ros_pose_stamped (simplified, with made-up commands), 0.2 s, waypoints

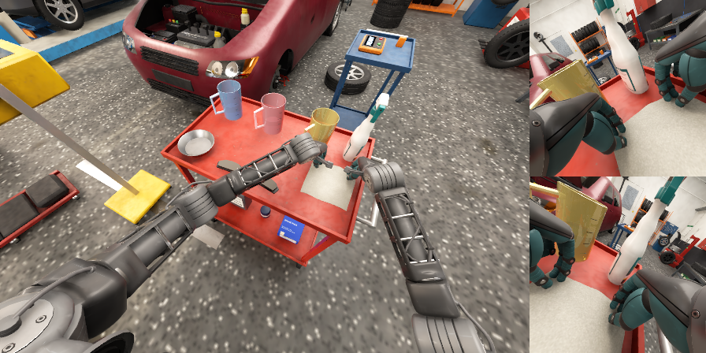R 709 -97 866, 9 13 -99, 100 -2 9, 6, tips 17 36 125, 24 58 125, 6 58 125, -10 40 67. L 707 36 866, 8 -14 -99, -99 8 -9, 6, tips 17 -36 124, 24 -57 125, 6 -57 125, -10 -40 66. Camera 223 32 1445, 48 24 -84, 45 -89 0
right_pose: {position: {x: 0.7085, y: -0.0973, z: 0.8660}, orientation: {x: -0.710, y: -0.700, z: -0.075, w: 0.014}}
right_gripper: {position: 0.0063}
right_thumb: {thumb_x: 0.0169, thumb_y: 0.0364, thumb_z: 0.1246}
right_index: {index_x: 0.0241, index_y: 0.0576, index_z: 0.1255}
right_middle: {middle_x: 0.0059, middle_y: 0.0576, middle_z: 0.1253}
right_ring: {ring_x: -0.0100, ring_y: 0.0403, ring_z: 0.0665}
left_pose: {position: {x: 0.7067, y: 0.0359, z: 0.8663}, orientation: {x: 0.675, y: -0.733, z: 0.080, w: 0.020}}
left_gripper: {position: 0.0057}
left_thumb: {thumb_x: 0.0168, thumb_y: -0.0365, thumb_z: 0.1244}
left_index: {index_x: 0.0240, index_y: -0.0572, index_z: 0.1254}
left_middle: {middle_x: 0.0061, middle_y: -0.0573, middle_z: 0.1253}
left_ring: {ring_x: -0.0101, ring_y: -0.0404, ring_z: 0.0657}

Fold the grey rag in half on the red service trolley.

right_pose: {position: {x: 0.7063, y: -0.0997, z: 0.8670}, orientation: {x: -0.711, y: -0.699, z: -0.071, w: 0.013}}
right_gripper: {position: 0.0375}
right_thumb: {thumb_x: 0.0099, thumb_y: 0.0144, thumb_z: 0.1236}
right_index: {index_x: 0.0241, index_y: 0.0746, index_z: 0.1255}
right_middle: {middle_x: 0.0059, middle_y: 0.0776, middle_z: 0.1253}
right_ring: {ring_x: -0.0099, ring_y: 0.0402, ring_z: 0.0667}
left_pose: {position: {x: 0.7040, y: 0.0368, z: 0.8693}, orientation: {x: 0.675, y: -0.733, z: 0.077, w: 0.019}}
left_gripper: {position: 0.0372}
left_thumb: {thumb_x: 0.0108, thumb_y: -0.0135, thumb_z: 0.1235}
left_index: {index_x: 0.0240, index_y: -0.0742, index_z: 0.1254}
left_middle: {middle_x: 0.0061, middle_y: -0.0742, middle_z: 0.1253}
left_ring: {ring_x: -0.0100, ring_y: -0.0404, ring_z: 0.0658}
